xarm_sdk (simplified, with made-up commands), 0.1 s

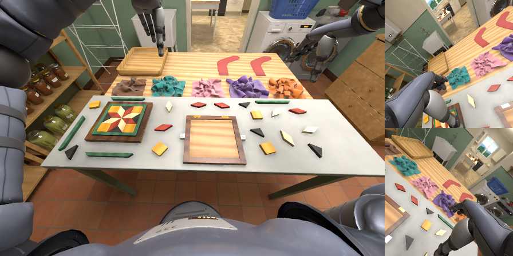R 474 -384 296, 0 0 -100, 100 0 0, 96, tips 15 -12 123, 21 106 124, 4 106 125, -13 107 122, -28 104 102. L 594 41 334, 0 0 -100, -100 0 0, 92, tips 15 12 123, 19 -106 124, 4 -85 123, -13 -92 122, -28 -99 105. Camera 124 -8 502, 60 -6 -80, -11 -99 0
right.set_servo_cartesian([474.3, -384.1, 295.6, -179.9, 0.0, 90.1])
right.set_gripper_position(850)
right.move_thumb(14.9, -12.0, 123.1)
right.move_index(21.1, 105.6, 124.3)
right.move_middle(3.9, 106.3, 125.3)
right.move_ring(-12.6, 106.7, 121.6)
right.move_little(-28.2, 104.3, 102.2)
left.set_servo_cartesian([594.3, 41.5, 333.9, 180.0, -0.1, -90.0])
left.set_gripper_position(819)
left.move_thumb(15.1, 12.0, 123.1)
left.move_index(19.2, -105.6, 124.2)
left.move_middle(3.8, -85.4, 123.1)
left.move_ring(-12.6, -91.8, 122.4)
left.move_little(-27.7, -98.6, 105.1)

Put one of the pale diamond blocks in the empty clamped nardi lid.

right.set_servo_cartesian([474.3, -384.2, 295.6, -179.9, 0.0, 90.0])
left.set_servo_cartesian([594.5, 41.3, 333.7, 179.9, -0.1, -90.0])
left.set_gripper_position(628)
left.move_index(15.7, -105.7, 124.2)
left.move_middle(5.8, -42.4, 79.1)
left.move_ring(-9.7, -39.8, 70.4)
left.move_little(-20.7, -36.6, 73.0)
